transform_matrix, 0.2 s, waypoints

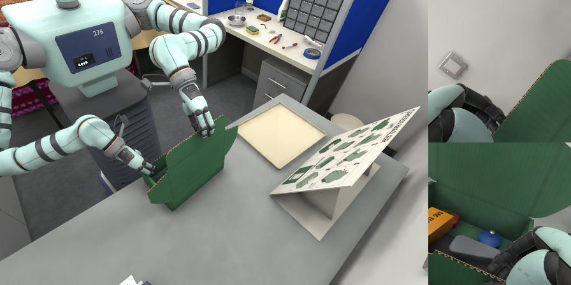R 473 -73 886, 4 47 -88, 100 -7 0, 11, tips 13 28 105, 18 50 106, 3 52 106. L 618 21 1091, 29 -4 -96, -95 11 -30, 21, tips 13 -24 105, 18 -57 105, 3 -57 105. Base. Camera 900 -232 1484, -45 48 -75, 71 71 3
right matrix: 0.066 0.997 0.035 0.473 0.880 -0.075 0.470 -0.073 0.471 0.000 -0.882 0.886; gripper: 0.011; thumb: 0.013 0.028 0.105; index: 0.018 0.050 0.106; middle: 0.003 0.052 0.106
left matrix: -0.117 -0.949 0.294 0.618 -0.993 0.111 -0.035 0.021 0.001 -0.296 -0.955 1.091; gripper: 0.021; thumb: 0.013 -0.024 0.105; index: 0.018 -0.057 0.105; middle: 0.003 -0.057 0.105
base: 0.000 0.000 0.000

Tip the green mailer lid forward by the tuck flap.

right gripper: 0.000; thumb: 0.013 0.034 0.104; index: 0.018 0.043 0.105; middle: 0.003 0.046 0.105
left gripper: 0.013; thumb: 0.013 -0.028 0.105; index: 0.018 -0.053 0.105; middle: 0.003 -0.053 0.105
